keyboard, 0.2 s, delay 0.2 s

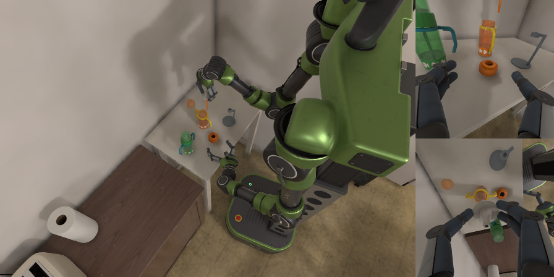R -27 971 824, 2 100 0, 71 -2 -71, 40, tips 0 -29 145, 12 28 147, -12 29 147. L 33 1184 638, -43 21 88, 90 -1 44, 98, tips 0 58 145, 12 -57 147, -12 -57 146. Camera 2048, -2 86 50, 100 2 0

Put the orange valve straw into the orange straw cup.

R> x14
